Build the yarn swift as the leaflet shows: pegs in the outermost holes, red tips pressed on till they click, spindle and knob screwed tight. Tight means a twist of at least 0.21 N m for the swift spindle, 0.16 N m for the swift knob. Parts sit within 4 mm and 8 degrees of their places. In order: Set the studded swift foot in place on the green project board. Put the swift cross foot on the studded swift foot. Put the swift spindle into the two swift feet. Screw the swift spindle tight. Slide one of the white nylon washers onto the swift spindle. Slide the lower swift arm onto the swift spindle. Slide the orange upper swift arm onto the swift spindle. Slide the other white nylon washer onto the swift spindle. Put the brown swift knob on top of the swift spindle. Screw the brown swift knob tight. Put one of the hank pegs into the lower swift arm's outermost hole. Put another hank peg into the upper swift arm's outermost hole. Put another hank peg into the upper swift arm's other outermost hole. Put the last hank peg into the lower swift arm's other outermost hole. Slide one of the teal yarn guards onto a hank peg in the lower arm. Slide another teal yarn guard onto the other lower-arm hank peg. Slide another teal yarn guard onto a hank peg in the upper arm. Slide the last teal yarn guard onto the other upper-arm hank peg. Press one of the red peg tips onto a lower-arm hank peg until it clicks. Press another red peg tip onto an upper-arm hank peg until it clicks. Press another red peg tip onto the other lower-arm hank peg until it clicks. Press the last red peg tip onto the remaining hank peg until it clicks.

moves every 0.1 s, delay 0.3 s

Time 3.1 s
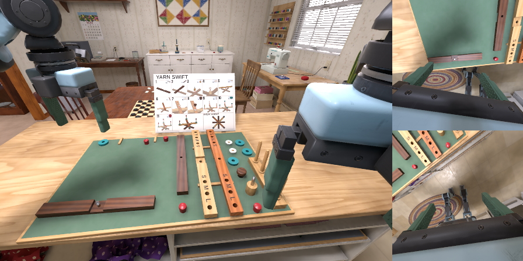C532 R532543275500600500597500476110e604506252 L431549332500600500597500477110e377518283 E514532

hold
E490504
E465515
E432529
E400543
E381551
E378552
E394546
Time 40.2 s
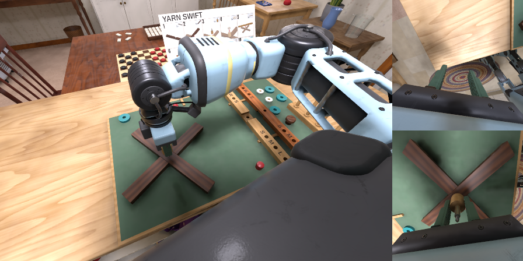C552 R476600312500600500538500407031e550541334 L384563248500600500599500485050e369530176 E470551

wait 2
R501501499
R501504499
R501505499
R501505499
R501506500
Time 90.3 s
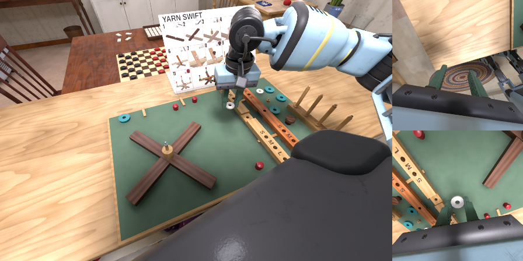C552 R519588343500600500401500487028e594542327 L384563248500600500599500485050e369530177 E470551

R455492468e456493512
R456493469e452494509
R456494469e453497507
R456497469e450496503
R459504470
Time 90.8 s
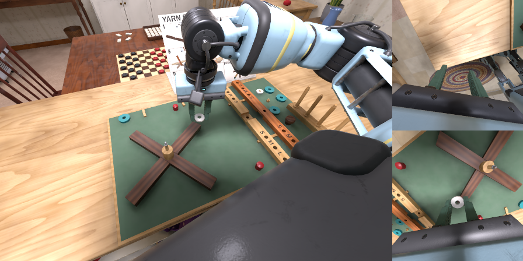C552 R495584325500600500401500487028e571540334 L384563248500600499599500485050e369530177 E470551

R470511479
R484519489
R494513496
hold
hold
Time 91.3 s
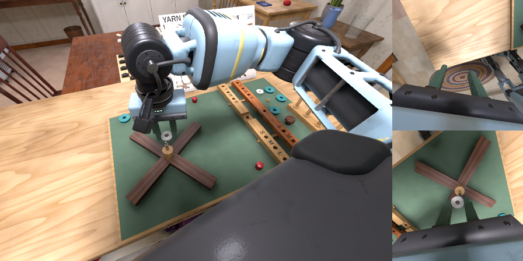C552 R477588312500600500401500487028e551541334 L384563248500600500599500485050e369530177 E470551

hold
R500500501
hold
hold
hold
R500501500
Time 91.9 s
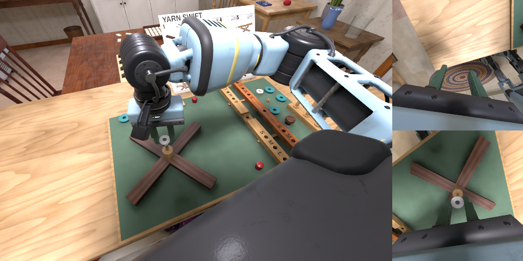C552 R476589312499600500401499487028e550542334 L384563248500600500599500485050e369530177 E470551

R499503501
R499505502
R500506502
R500506501
R500506500
R500505500
R500505500
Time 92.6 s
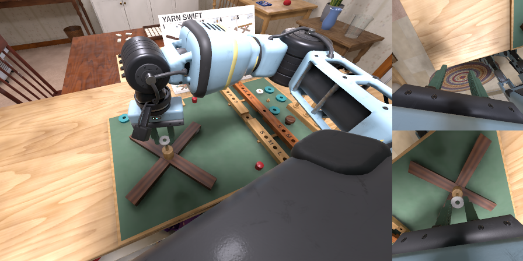C552 R476591313500600500401500486028e551543334 L384563248500600500599500485050e369530177 E470551

R500506500
R500506500
R500505500
R500505500
R500506500
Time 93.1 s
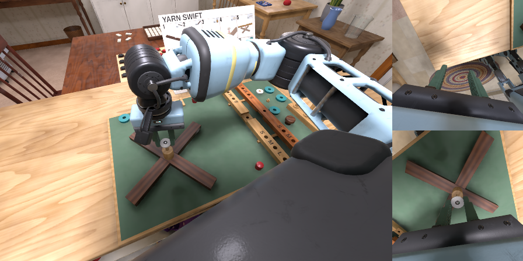C552 R476594313500600500401500486028e551545334 L384563248500600500599500485050e369530177 E470551

R500506500
R500506501
R500506501
R500506500500500500504
R500505500
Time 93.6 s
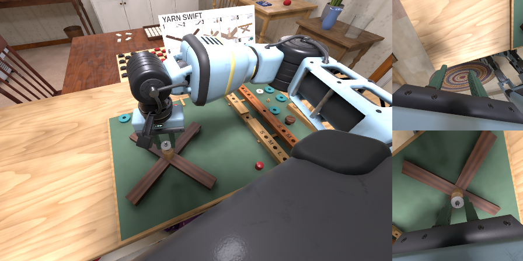C552 R476597313499600500401499486028e551547334 L384563248500600500599500485050e369530177 E470551

R500505500
R500506500
R500505500
R500503500
hold
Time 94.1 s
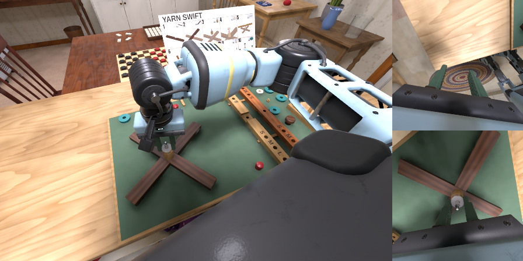C552 R476601313500600500401500486027e551549334 L384563248500600500599500485050e369530177 E470551

hold
R500500500
hold
hold
hold
R500500500500500500517
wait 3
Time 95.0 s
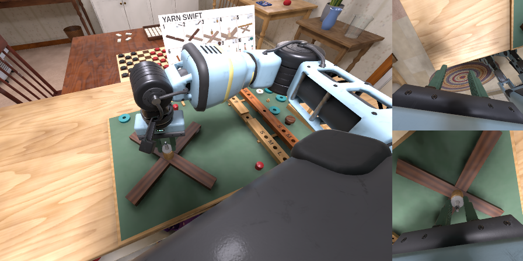C552 R476601313499600500401499486027e551549334 L384563248500600500599500485050e369530177 E470551

hold
hold
R500491500
R500481500
R502471501
R508468504500499500504
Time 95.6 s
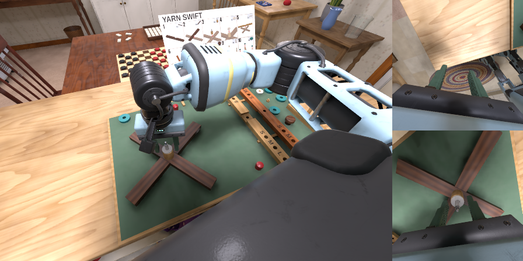C552 R476600313500600500401500486044e551548334 L384563248500600500599500485050e369530176 E470551

R523476513500497500500
R537489522500496500500
R544499526499496499500
R545505525499495499500
R544507525500495500500
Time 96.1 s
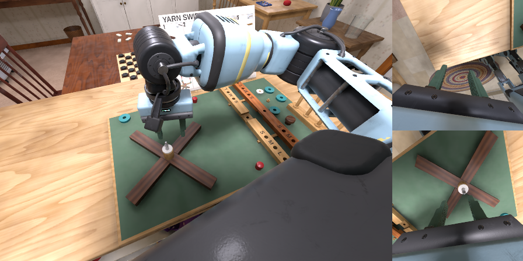C552 R485587318499600500401499483048e561542335 L384563248500600500599500485050e369530177 E470551

R543507525500495500500e545500490
R543508525500496499500e545499487
R544508526500496499500e542500485
R544508526500495500500
R544509525500495500500
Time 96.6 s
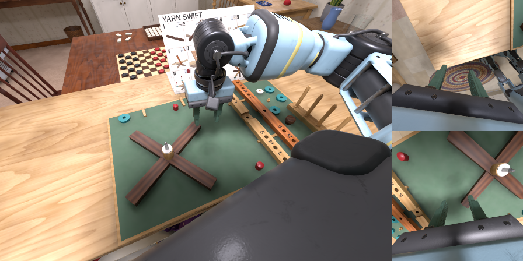C552 R509591332500600499403500474048e587544330 L384563248500600500599500485050e369530177 E470551

R543508525501496500500
R543510525500496499500
R541514525500496499500
R537518522500496500500
R525521514500497500500
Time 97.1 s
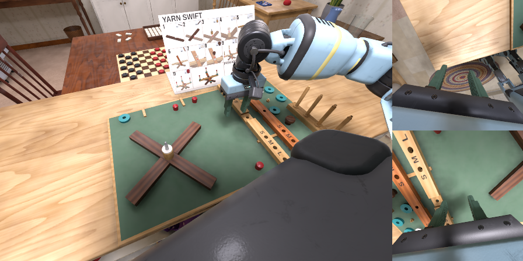C552 R533596347500600499406500466048e606544320 L384563248500600500599500485050e369530177 E470551

R513520507501498500500
R504513503
hold
hold
hold
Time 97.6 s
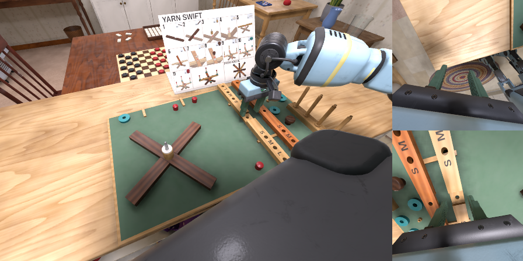C552 R545605354500600500408500461048e613546315 L384563248500600500599500485050e369530176 E470551

hold
R499510500
R499519500
R500520500
R500514500
R500508500
